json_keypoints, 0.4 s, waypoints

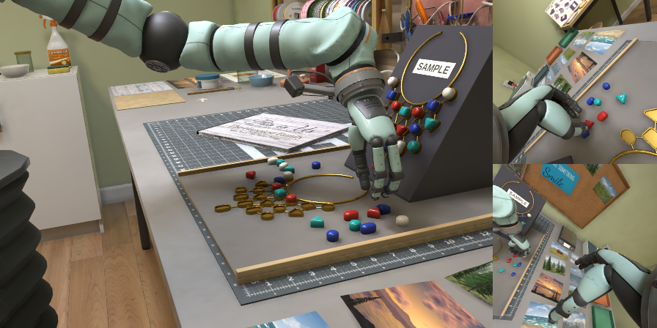R 464 56 325, 0 0 -100, 100 0 0, 81, tips 13 -10 103, 18 89 104, 3 90 105. L 571 219 54, -1 0 -100, -40 92 0, 19, tips 13 -24 104, 18 -55 106, 3 -55 105. Camera 485 -395 286, -11 95 -30, 99 10 -7
{"right": {"points": [464.0, 55.9, 445.3, 413.5, 55.6, 325.4, 514.1, 55.7, 325.2], "thumb": [12.6, -10.3, 103.3], "index": [17.8, 89.0, 104.3], "middle": [3.4, 89.6, 105.3]}, "left": {"points": [571.6, 218.6, 173.8, 563.1, 236.4, 53.9, 578.6, 200.9, 53.8], "thumb": [12.6, -23.5, 104.3], "index": [17.9, -54.9, 105.7], "middle": [3.1, -54.8, 105.4]}}

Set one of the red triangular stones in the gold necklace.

{"right": {"points": [464.4, 55.8, 445.0, 413.7, 55.6, 325.2, 514.3, 55.6, 324.9]}, "left": {"points": [571.5, 217.2, 142.7, 563.0, 235.0, 22.7, 581.2, 200.8, 22.6], "thumb": [12.6, -23.6, 104.1], "index": [18.0, -54.4, 105.2], "middle": [3.1, -54.9, 105.3]}}
